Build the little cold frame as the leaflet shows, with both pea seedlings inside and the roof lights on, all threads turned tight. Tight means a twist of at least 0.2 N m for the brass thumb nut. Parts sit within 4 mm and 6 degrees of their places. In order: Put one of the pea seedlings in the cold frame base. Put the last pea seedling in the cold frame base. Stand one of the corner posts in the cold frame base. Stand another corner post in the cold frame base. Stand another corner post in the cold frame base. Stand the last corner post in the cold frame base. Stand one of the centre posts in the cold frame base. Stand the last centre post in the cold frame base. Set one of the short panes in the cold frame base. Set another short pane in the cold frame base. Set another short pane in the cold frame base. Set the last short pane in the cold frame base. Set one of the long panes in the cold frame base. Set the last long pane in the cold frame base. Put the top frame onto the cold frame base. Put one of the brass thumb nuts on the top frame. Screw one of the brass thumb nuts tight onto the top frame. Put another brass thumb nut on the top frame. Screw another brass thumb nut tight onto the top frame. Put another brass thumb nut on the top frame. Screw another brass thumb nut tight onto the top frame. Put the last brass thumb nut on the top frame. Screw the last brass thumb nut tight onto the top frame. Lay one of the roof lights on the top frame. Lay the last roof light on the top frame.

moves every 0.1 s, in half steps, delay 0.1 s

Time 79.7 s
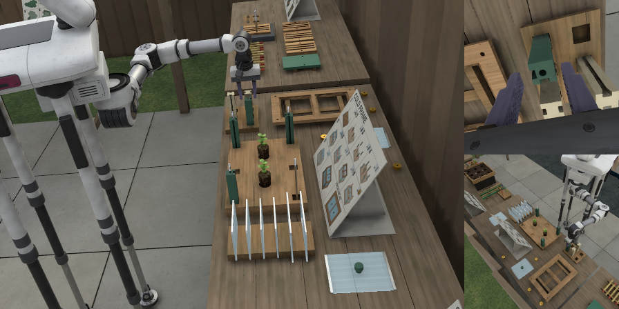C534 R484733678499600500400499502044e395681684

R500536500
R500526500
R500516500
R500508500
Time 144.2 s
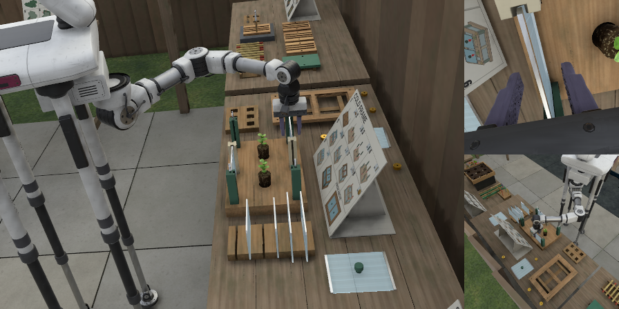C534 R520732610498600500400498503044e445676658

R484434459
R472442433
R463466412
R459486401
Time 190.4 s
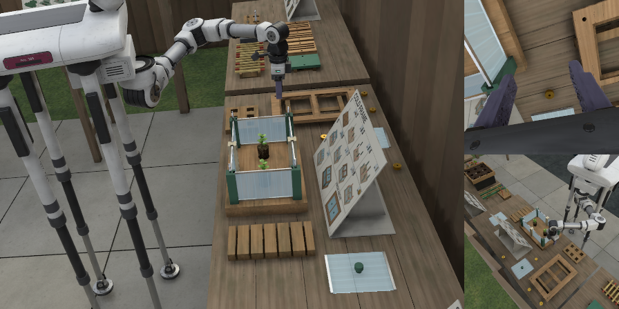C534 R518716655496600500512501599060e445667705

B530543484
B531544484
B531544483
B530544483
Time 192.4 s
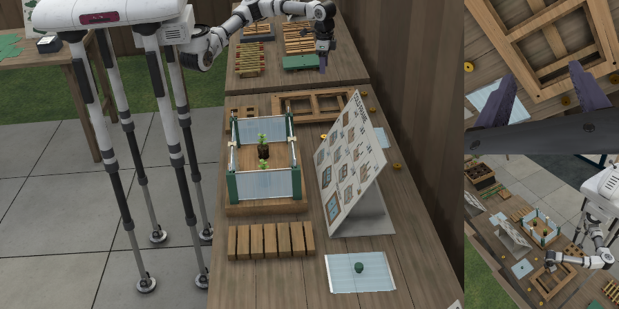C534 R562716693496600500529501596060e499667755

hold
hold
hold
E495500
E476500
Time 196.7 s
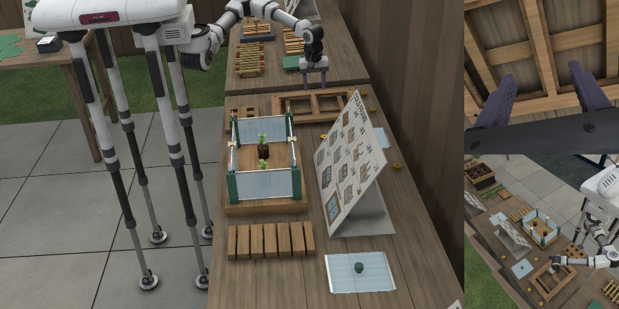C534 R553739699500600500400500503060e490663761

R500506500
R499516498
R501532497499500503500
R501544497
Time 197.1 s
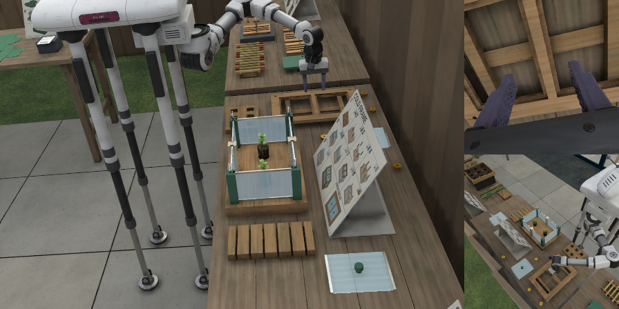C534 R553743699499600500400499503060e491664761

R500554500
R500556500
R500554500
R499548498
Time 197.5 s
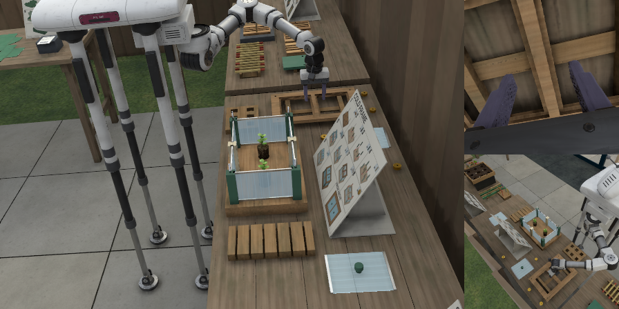C534 R553754699499600500400499503060e493670761

R500538500
R500528500
R500516500
R500508500
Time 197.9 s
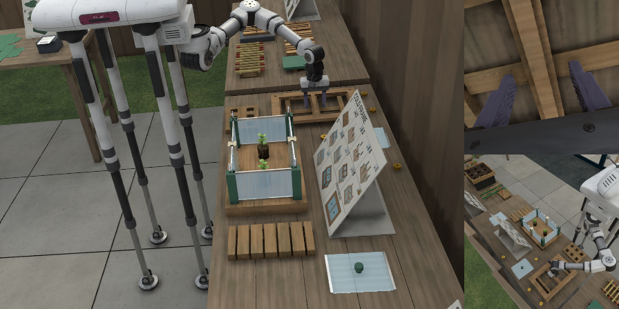C534 R553761699499600500400499503060e494674761

hold
hold
R500500500
hold
R500500500500500500460
R500500500500500500460
R500500500500500500460
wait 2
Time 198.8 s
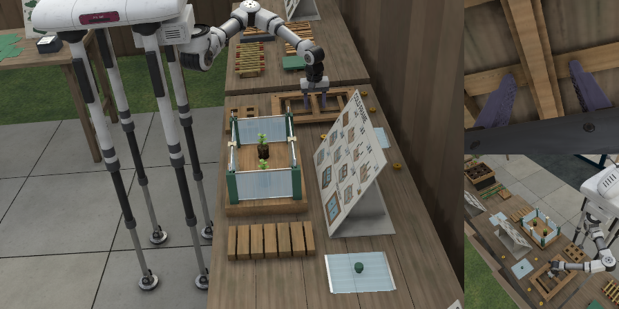C534 R553761699499600500400499503055e494674761

R500500500500500500460
R500500500500500500467
hold
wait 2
R500492500
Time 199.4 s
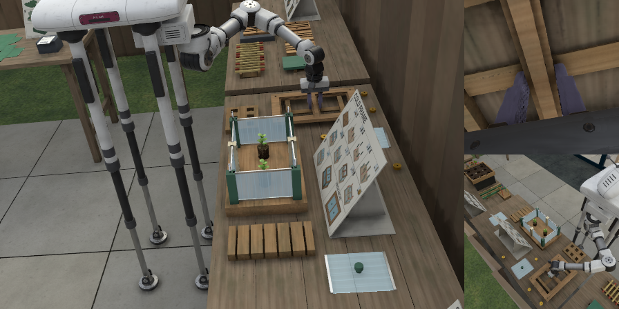C534 R553761699499600500400499503030e494674761

R500478500
R500456500
R497434499
R494414492500504500500
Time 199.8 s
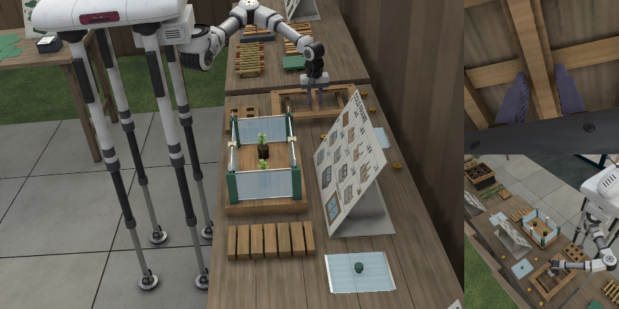C534 R553750699499600500400499503030e493669761

R490402485500506500500
R487398473500510500500
R480400463500516500500
R474410451500522500500e502466486
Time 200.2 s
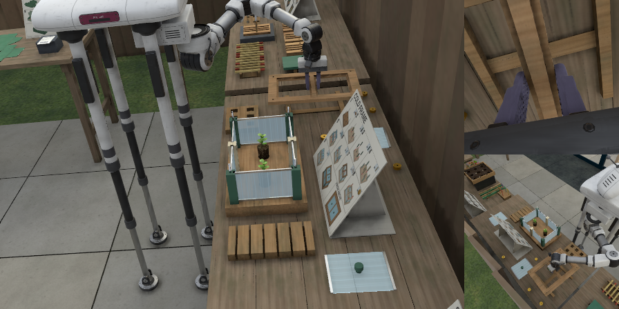C534 R550731694499600500401499511030e490658759

R467420438500526500500e517496485
R462434427500528500500e526502481
R456446419500532500500e531490472
R453460414500536500500
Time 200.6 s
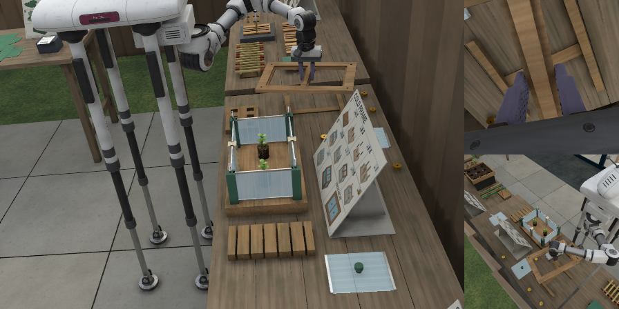C534 R541715676499600500406499535030e495656755

R451472408500540500500
R450480407500540500500
R451482404500538500500
R451482404500538500500e563520438
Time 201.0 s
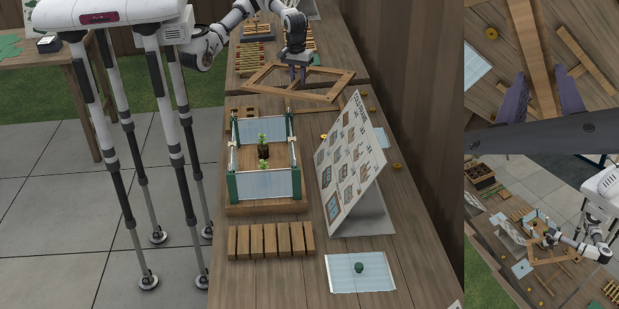C534 R532712659500600501418499558030e504653744

R449482405498540501500e564526431
R450482407498540501500e554508424
R450482407500538500500
R449482405500538500500
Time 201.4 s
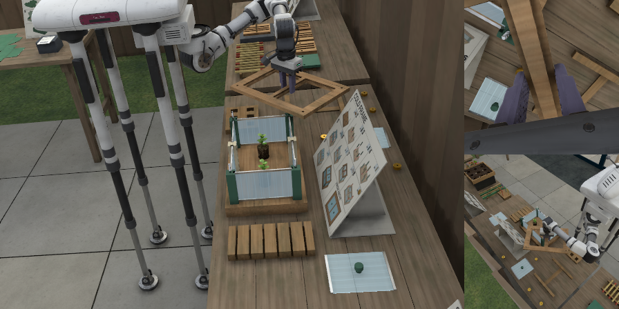C534 R519707636500600501441499581030e516655727

R451482404498540501500
R452482406497540499500
R450482407499538498500
R449482405500538500500
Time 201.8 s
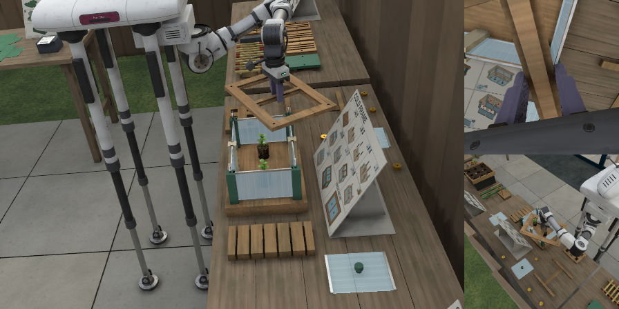C534 R510704618500600501464500593030e523653706

R449482405498538501500
R452488410497538499500
R457498416499536498500
R465522433500528500500
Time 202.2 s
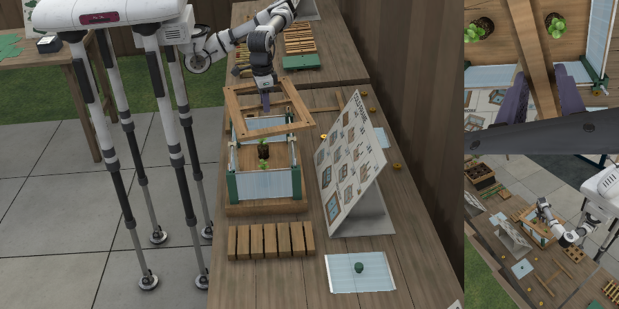C534 R500702598500600500492500600030e524652684

R474544451498520501500
R486552471498512501500
R494546487
R498530496
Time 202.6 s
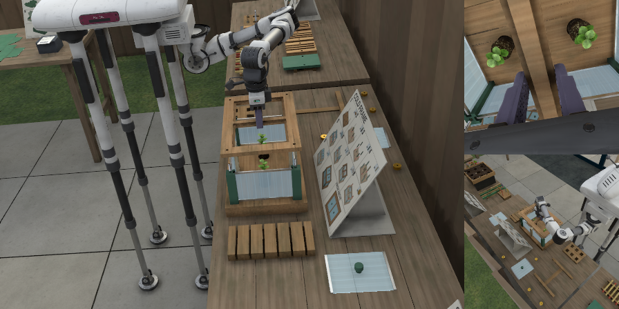C534 R496712591500600500502500600030e525657676

R499516498
R500504500
hold
hold
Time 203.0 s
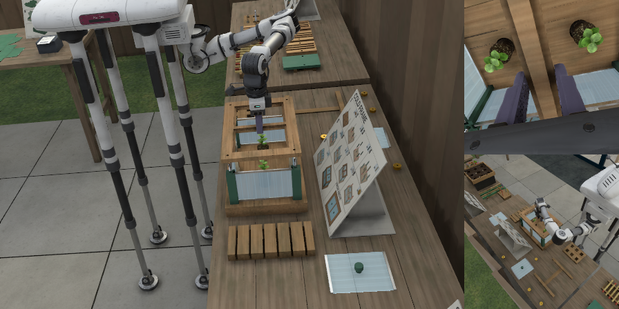C534 R496715591500600500502500600030e526658676

R502502499
R503506496503502501500
R503512496
R501516497
R500520500
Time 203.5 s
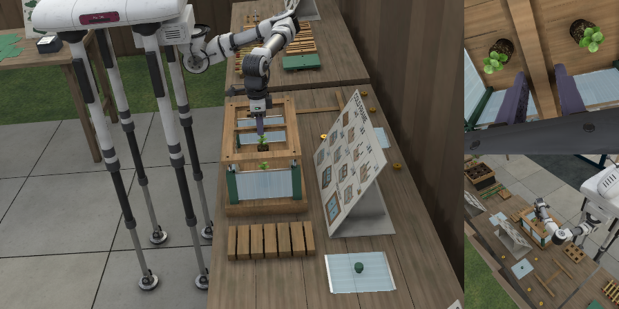C534 R496717590499600501503499600030e526660675

R498522501
R500524500
R500524500
R500524500
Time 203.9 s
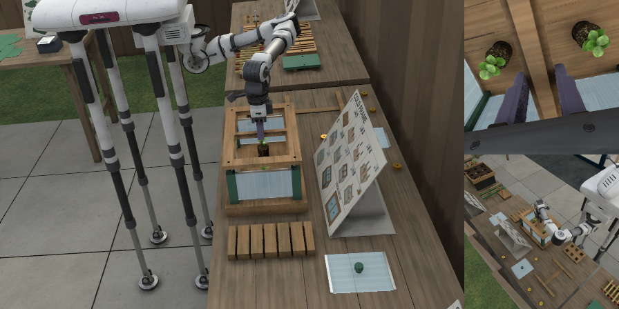C534 R496722590499600501503499600030e527662674

R500522500
R500516500
R500508500
R500506500500500500500
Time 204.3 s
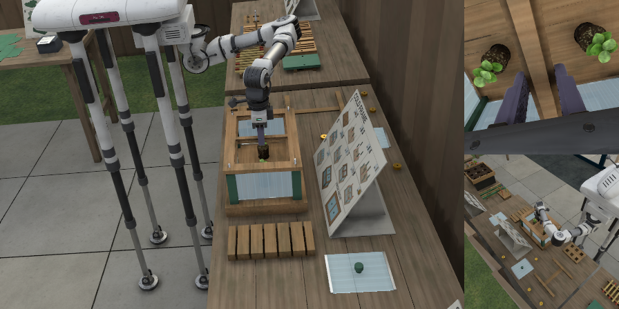C534 R496726590499600501503499600030e527664674

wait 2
R500496500
R499490503
R497488504
R495494507
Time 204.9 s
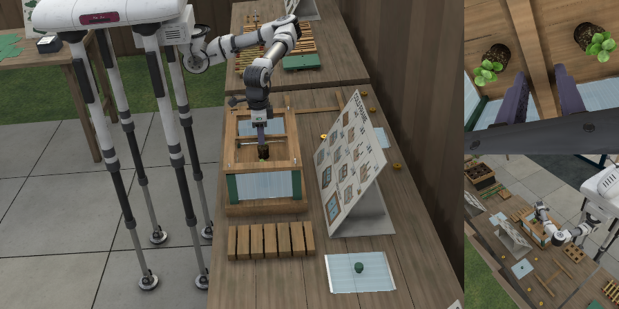C534 R496725590499600501503499600030e527663675

R495500507
R495502507
R495502504
R497502504
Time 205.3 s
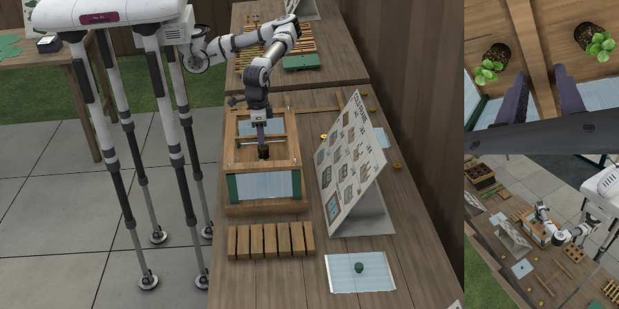C534 R496725590500600500503500600030e527663675

R499500503
R501500502
R502500499
R504500498
R505498496
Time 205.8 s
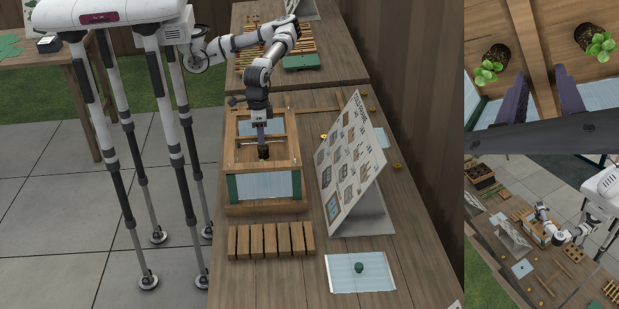C534 R496725590499600501503499600030e527663674

hold
R500500500
R498502505
R498506505
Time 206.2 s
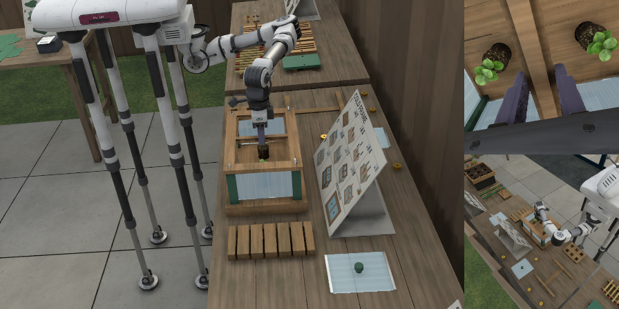C534 R496725590499600501503499600030e527664674

R498506501
hold
hold
hold
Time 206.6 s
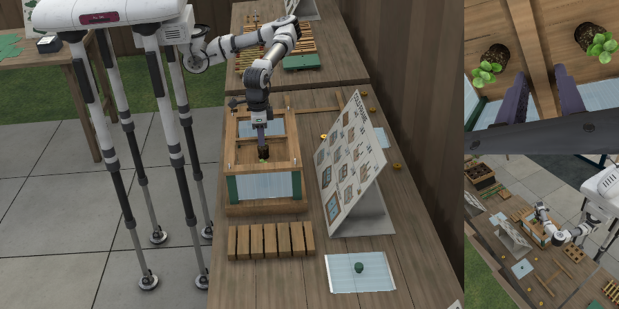C534 R496726590500600501503499600030e527664674

R498502501501500502516
hold
hold
hold
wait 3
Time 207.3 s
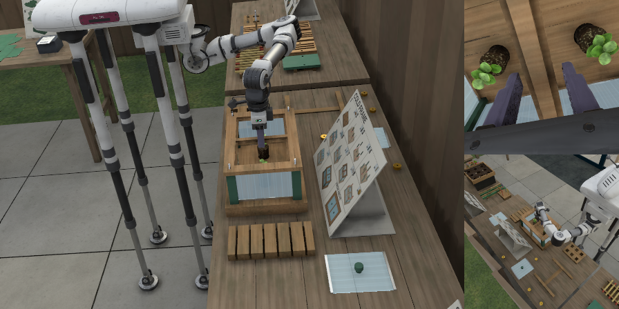C534 R496727590499600501503499600046e527664674

hold
R500490500
R502478499
R504460500500498500500
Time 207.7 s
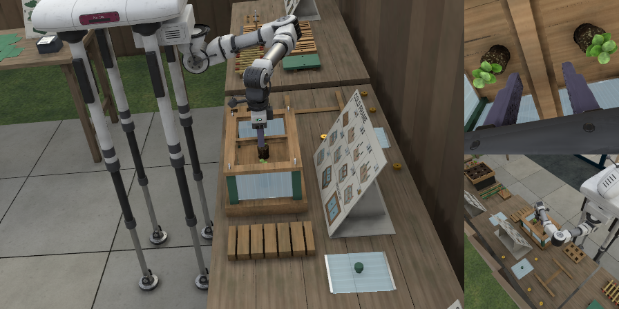C534 R496724590499600501503499600046e527663674

R509444500500494500500
R524438499500484500500
R544446499500472500500
R564470498500458500500
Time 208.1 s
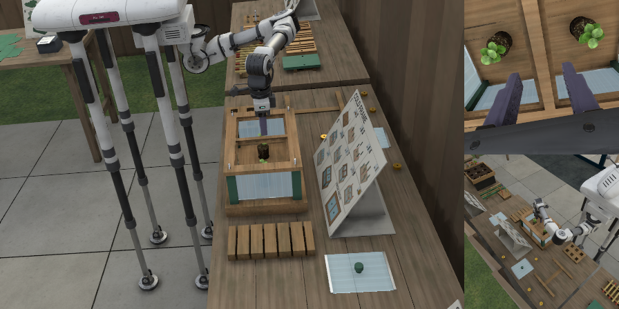C534 R501712590499600501491499600046e525657676

R577496498500446500500
R587512500500438500500
R589516505500436500500
R586518512499434498500
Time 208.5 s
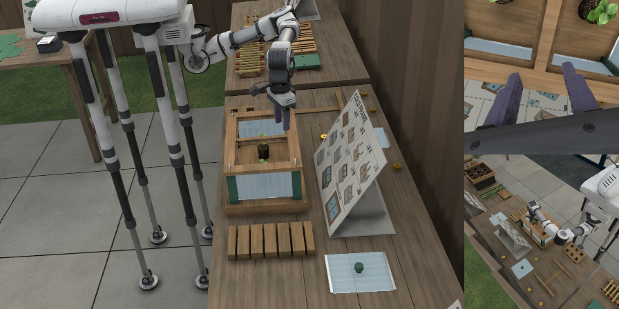C534 R519713590498600501450498586046e526657680

R579518517499432498500
R574518524498434501500
R569518528498434501500
R564518535499432498500
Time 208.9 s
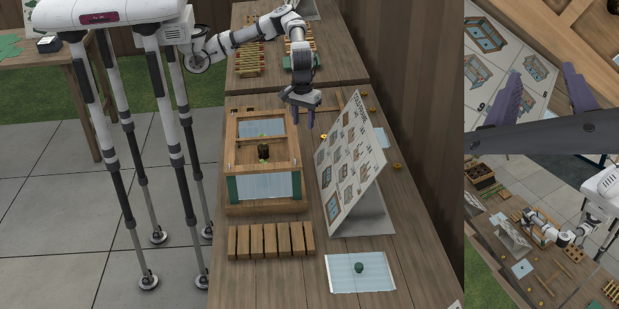C534 R535717595498600500414499552046e526658685

R559518543499432498500
R552516548500434500500
R547518555500434500500
R541518560500434500500
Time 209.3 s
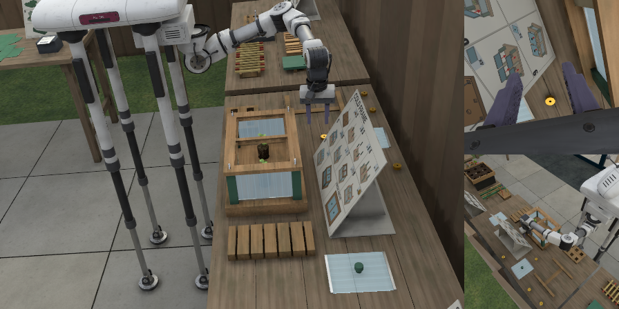C534 R547721605499600499400499504046e526657693

R533518568500434500500
R527518574500434500500e495512563
R523518580500432500500e493516568
R518518587500432500500
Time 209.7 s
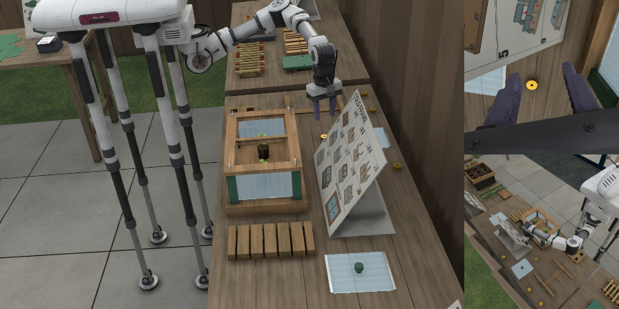C534 R553725621500600499410499456046e525658707

R513520590500436500500
R506534586501442502500
R504550576501448502500
R502570555500462500500
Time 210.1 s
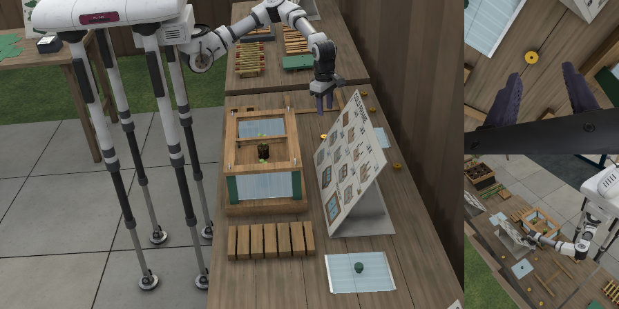C534 R555732639500600500438500421046e520658721

R501580535500476500500
R500572518500488500500
R501556506
R501534502
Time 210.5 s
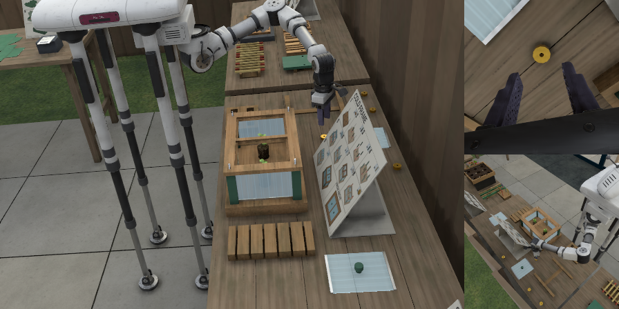C534 R555747644500600500448500415046e521664724

R500516500500500500500
R500504500
hold
hold
R500506500
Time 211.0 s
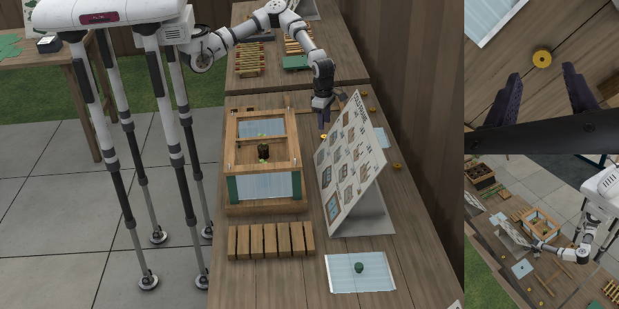C534 R555749644500600500448500415046e521665724

R500516500
R500530500
R498540501
R498546501
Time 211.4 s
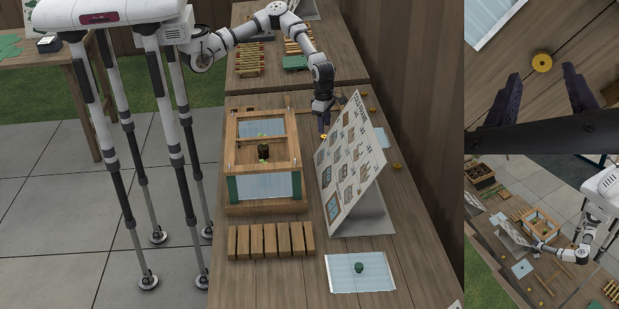C534 R555755644500600500448500415046e522668723

R500544500
R500536500
R502526499
R500516500
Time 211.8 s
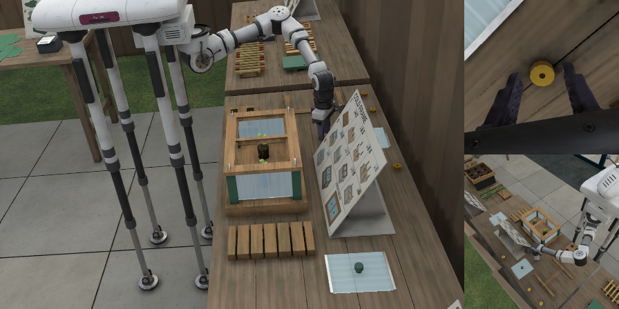C534 R555763644500600500448500415046e523672722

R500508500
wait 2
R500500500
hold
R500500500500500500460
R500500500500500500460
R500500500500500500460
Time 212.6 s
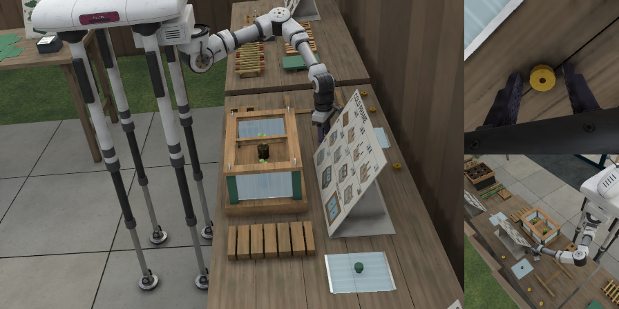C534 R555764644500600500448500415046e523673722

hold
R500500500500500500461
hold
hold
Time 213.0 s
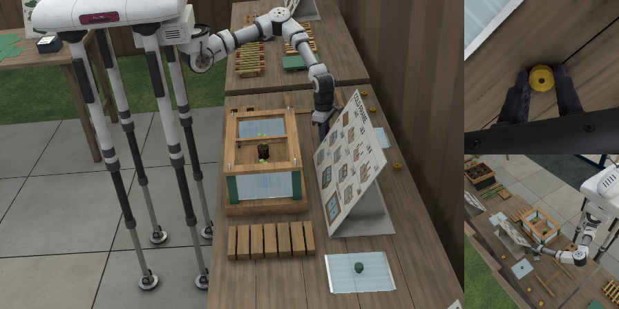C534 R555764644500600500448500415026e523673722

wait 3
R500492500
R500480500
R498460501
R496440500501498502500
R492420497501494502500
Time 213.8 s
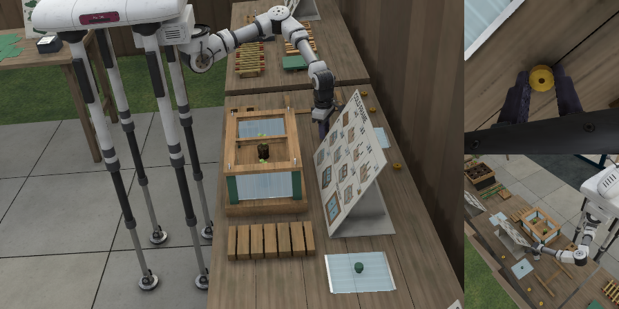C534 R555758644500600500448500415026e522668723

R488408495500492500500
R480400492500488500500
R472400489501482502500e486464507
R464402486501476502500e488478508
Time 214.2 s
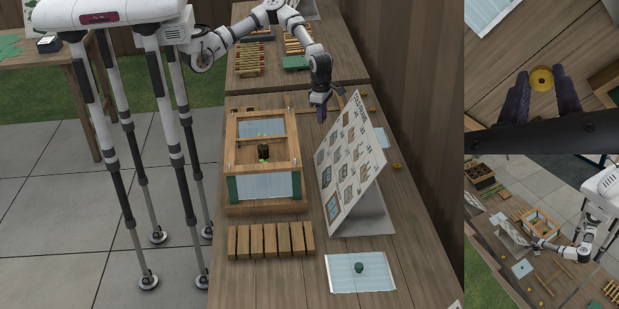C534 R551735642500600500456500410026e519658725

R458408483500472500500e492486506
R449414478500466500500e496490500
R440420473501460502500e502498495
R435430472501454502500e503490488
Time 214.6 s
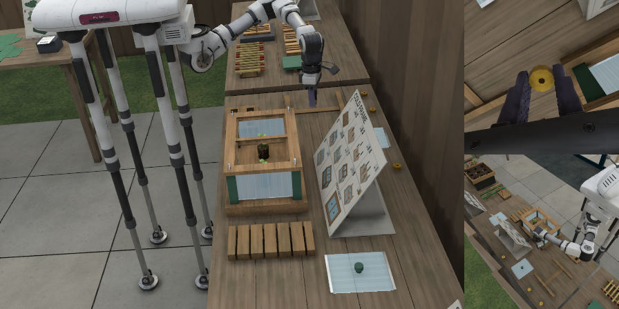C534 R542718639500600500476500403026e518656725

R430438470500452500500e506492484
R433448473500456500500e502486481
R444460476501462502500e506494479
R457484481501470502500e512510483
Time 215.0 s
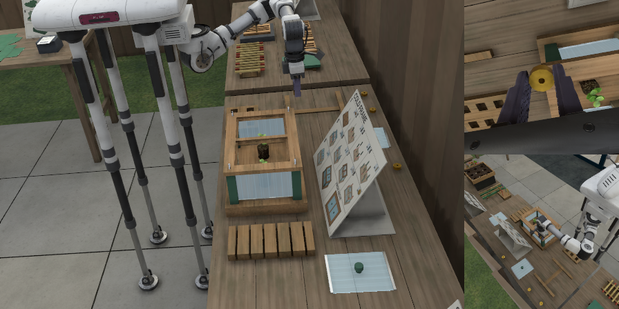C534 R528705633501600500509500400026e518653721

R469510486498478501500e512516488
R482528491498488501500
R492534497500494500500
R497526499
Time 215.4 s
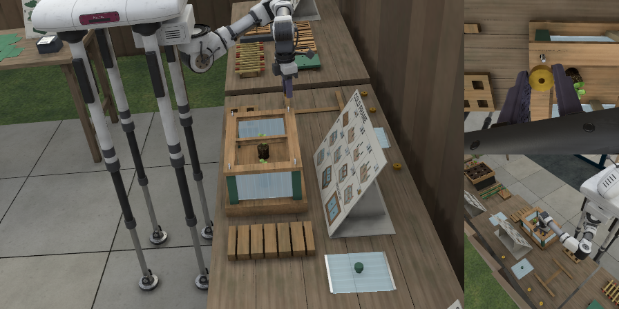C534 R522708630500600500523500403026e520656720

R500514500
hold
hold
hold
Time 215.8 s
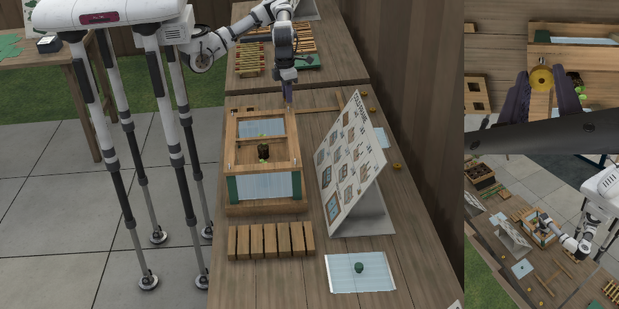C534 R522711630500600500523500403026e520657720

R502506499
R501514497
R501522497
R502524499
R500524500
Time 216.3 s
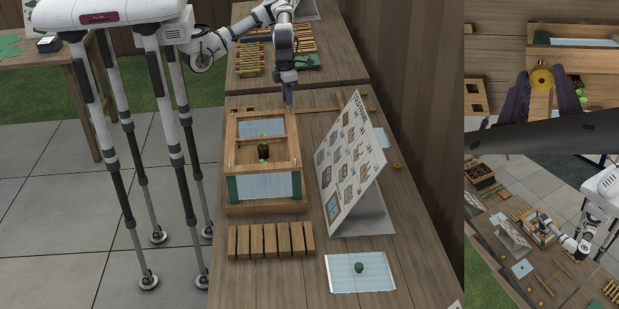C534 R522714630500600500523500403026e521658720

R500520500
R500514500
R500508500
hold
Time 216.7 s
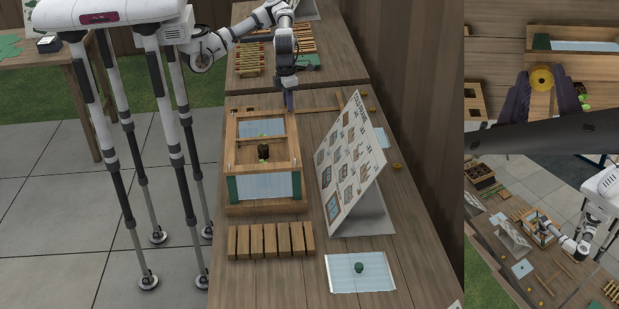C534 R522718630500600500523500403026e521660720

hold
hold
R500504500
R500508500500502500500
R500510500500506500500
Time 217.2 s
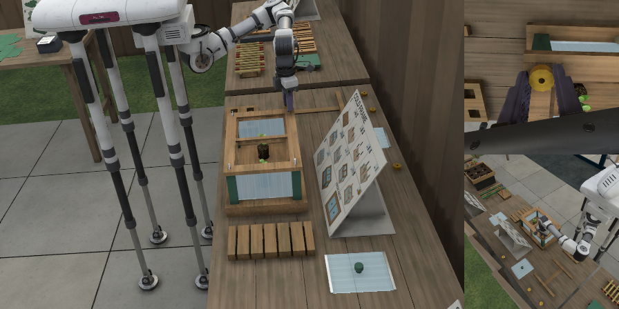C534 R522719630500600500523500403026e522660720

R500510500500518500500
R500506500500556500500
R500504500500594500500e510536497
R500504500502612499500
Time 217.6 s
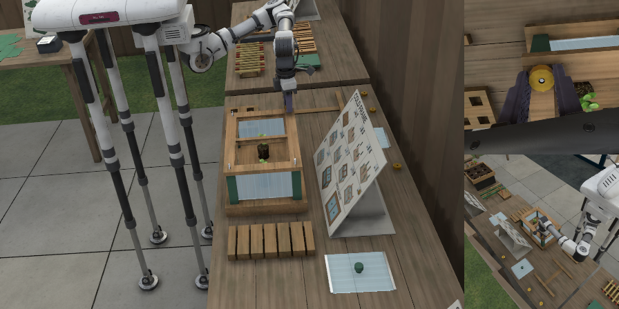C534 R522720630500600500495500400026e523664720

R500504500502616499500
R500504500502618499500
R500504500502618499500
R500504500501618497500
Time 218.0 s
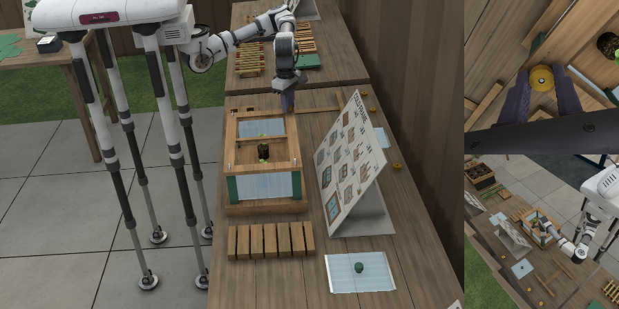C534 R522720629500600500421500438026e524670719

R498504501502618499500e507534496
R498504501502618499500
R498504501502618499500e503516496
R498504501502616499500e497488504
